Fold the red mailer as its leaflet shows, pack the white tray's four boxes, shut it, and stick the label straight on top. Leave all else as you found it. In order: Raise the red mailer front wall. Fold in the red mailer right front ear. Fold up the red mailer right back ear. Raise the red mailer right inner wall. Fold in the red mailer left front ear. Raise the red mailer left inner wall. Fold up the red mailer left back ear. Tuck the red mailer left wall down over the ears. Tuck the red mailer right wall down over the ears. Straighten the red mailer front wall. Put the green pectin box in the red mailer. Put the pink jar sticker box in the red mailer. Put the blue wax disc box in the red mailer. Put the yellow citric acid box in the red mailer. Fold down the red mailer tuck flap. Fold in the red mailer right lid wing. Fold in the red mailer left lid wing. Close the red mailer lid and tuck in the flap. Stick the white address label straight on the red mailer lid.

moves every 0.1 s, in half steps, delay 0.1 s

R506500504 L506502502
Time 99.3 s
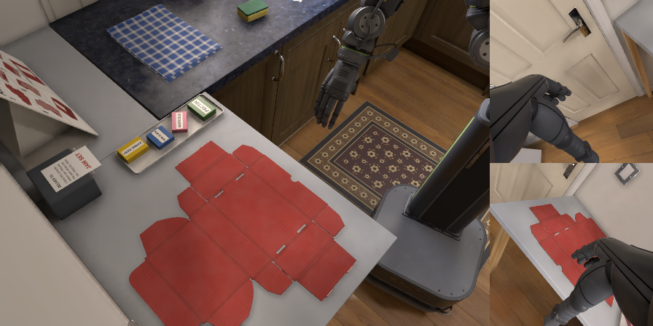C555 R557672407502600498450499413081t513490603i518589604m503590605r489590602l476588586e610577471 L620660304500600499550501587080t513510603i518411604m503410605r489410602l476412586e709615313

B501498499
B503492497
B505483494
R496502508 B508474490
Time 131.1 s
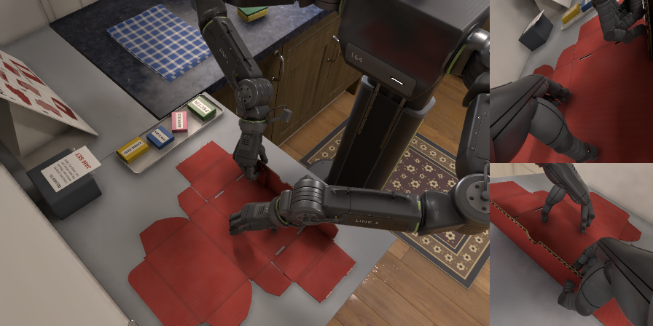C555 R512704384534594490450509414002t515529588i516549588m505537560r492534553l482533548e478636473 L509707350498600500598502479077t514504603i517415605m503415605r490414602l476415587e605654336

R498500498t501507498i501496499m500500498
R492502498t500502499i500498499m500500501r499500500l500501500 Lm501504502
R486502498t500500499i500499499r500500501l499500501
R484500498t500500499i500500499
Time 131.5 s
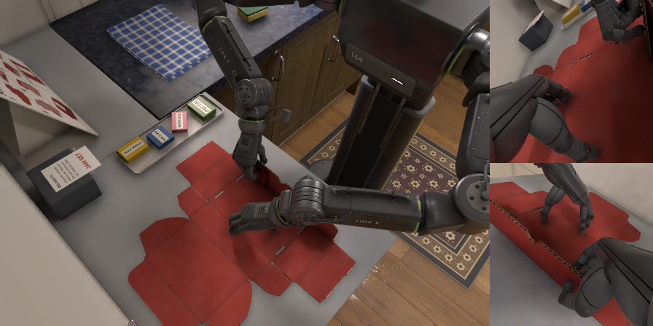C555 R511704384533594490450509414002t515528589i516548589m505537559r492534552l482533547e477636473 L509707350498600500598502479077t514504603i517415605m503414605r490414602l476415587e605654336

R482500500t499502499i500499500
R480500504t499502500i500499500
R478500506t498501499i500501500
R478500508t497495499i499507500m500499501e500490512 Lt500499500
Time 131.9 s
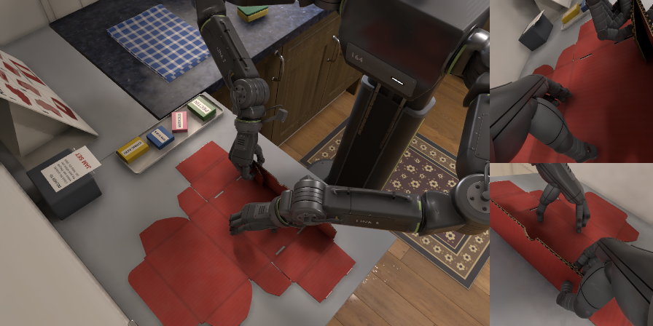C555 R509704384533594490450509414004t516526590i516548589m505537560r492534553l482533548e477635474 L509707350498600500598502479077t514504603i517415605m503414605r490414602l476415587e605654336

R478500508t497498499i499504501m500499502r500500501l501500501
R478500510t496495500i499507501
R476498510t497496499i499504501r500500501
R474498513t496490499i499509501r500500501l500500501 Lm502505501
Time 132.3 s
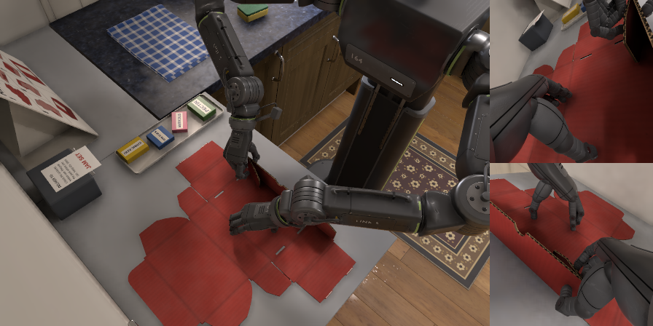C555 R505704386533594490450509414014t514519590i515556590m505536561r492534554l482533549e477634477 L509707350498600500598502479077t514504603i517415605m503414605r490414602l476415587e605654336

R474498515t496487500i498513501m500500501
R470498521t497489500r500500501l500500501
R467500525t500493501i499507501
R476500522t502500500
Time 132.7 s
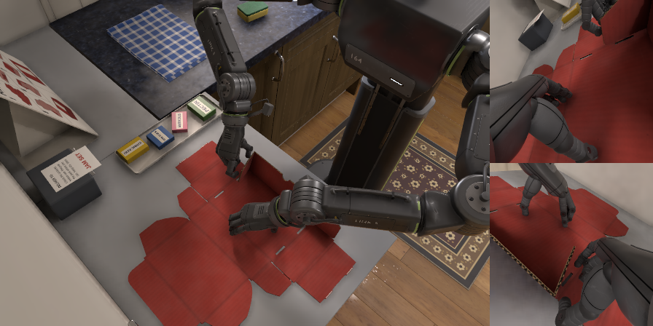C555 R500703389534594490450509414033t510507591i513569591m505536562r492534555l482533550e477633482 L509707350498600500598502479077t514505603i517415605m503415605r490414602l476415587e605654336

R488500512
hold
Lm501504502
hold
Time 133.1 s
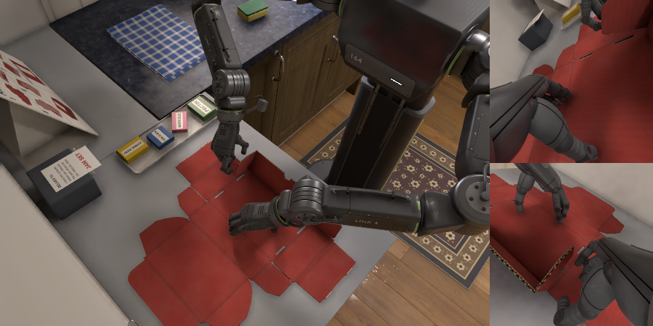C555 R499703391534594490450509414031t512509591i513570592m505536562r492534555l482533550e477633484 L509707350498600500598502479077t514505603i517415605m503415605r490414602l476415587e605654336

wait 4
R500502498 Lm502504503
hold
hold
Lt499499500
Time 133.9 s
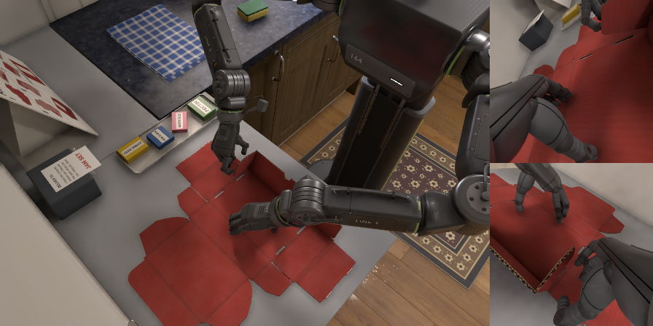C555 R499704391534594490450509414031t512509591i513570592m505536562r492534555l482533550e477633483 L509707350498600500598502479077t514504603i517415605m503415605r490414602l476415587e605654336

R500500500
Lm501503502
R496498498500496502500t501504500i500499500
R490496496498488504500t501507500i501493499m500500499
R480496492498476508500t500502500i500498500m500501500e500478492 Lm502503501
R472494489498466512500t501505499i501495499
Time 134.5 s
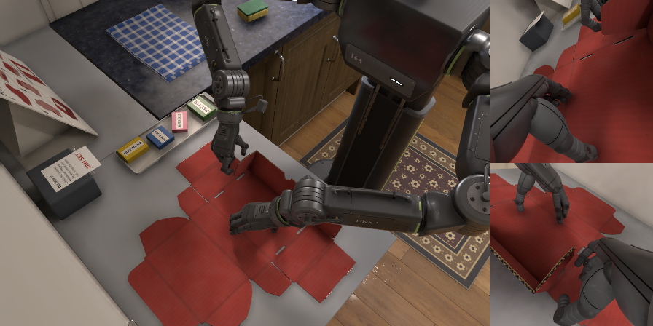C555 R498703391533594491452508413027t513512591i513567591m505536562r492534555l482533550e477633483 L509707350497600500598503479077t514504603i517415605m503415606r490414602l476415587e606654336

R466492487498460516500t500499499i500501500m500500501
R464490487498458516500t500499500e500494492
R462490485496458516500e500506492
R462490485496458516500
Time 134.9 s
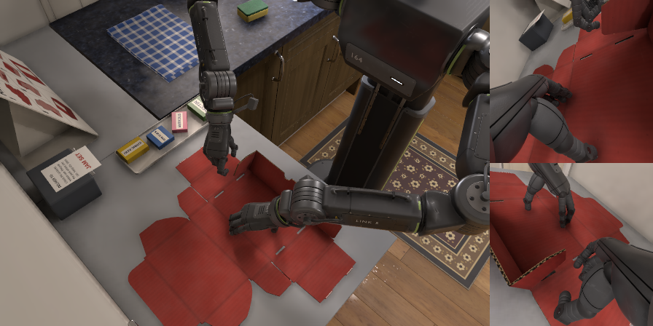C555 R492702389526596497474503403025t513513590i513566591m505537563r492534555l482533550e477630481 L509707350498600500598502480077t514504603i517415605m503415605r490414602l476415587e605654336

R460492481496456516500
R460494479496456516500
R458498475494456516500
R457500471492456514500
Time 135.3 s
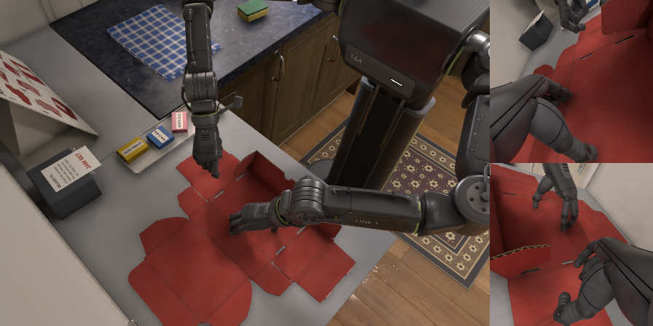C555 R485701386518598500499500400026t513513591i513566591m505537563r492534555l482533550e477633478 L509707350498600500598502480077t514504603i517415605m503415605r490414602l476415587e605654336

R453506467488456514500
R451510461486456512500
R447514457486456512500 Lm501502502
R445516453486456510500
